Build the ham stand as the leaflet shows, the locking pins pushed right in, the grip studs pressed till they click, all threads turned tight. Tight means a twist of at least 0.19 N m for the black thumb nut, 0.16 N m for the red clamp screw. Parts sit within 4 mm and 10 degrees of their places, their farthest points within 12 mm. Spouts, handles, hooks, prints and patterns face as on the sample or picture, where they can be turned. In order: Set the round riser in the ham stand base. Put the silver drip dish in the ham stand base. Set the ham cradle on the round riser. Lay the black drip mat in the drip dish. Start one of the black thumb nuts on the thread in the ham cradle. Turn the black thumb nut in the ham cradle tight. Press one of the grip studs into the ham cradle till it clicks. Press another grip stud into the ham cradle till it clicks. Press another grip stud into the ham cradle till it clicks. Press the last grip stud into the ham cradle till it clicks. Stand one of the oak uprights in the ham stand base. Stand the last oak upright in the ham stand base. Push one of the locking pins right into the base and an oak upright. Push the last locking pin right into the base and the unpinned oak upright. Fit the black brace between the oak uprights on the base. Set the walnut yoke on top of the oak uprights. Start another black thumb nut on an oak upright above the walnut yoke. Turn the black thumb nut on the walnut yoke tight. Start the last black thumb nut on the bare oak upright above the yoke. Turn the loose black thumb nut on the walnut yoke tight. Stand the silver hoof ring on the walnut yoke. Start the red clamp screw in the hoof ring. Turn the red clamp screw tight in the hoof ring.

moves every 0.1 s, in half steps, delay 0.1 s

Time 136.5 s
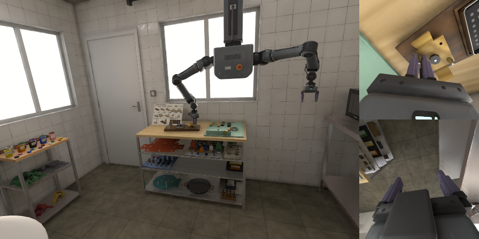C515 R779585648500600500594500467094e736478602 L533650751500600500444500583012e491521727

L498510499
L500510500
L500500500
hold
hold
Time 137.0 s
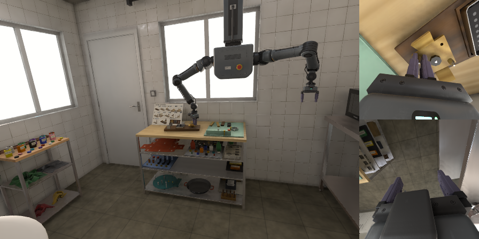C515 R779585648500600500594500467094e736478602 L533651751500600500444500583012e491522727

hold
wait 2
L500502500
L500508500
L500512500
L501518498
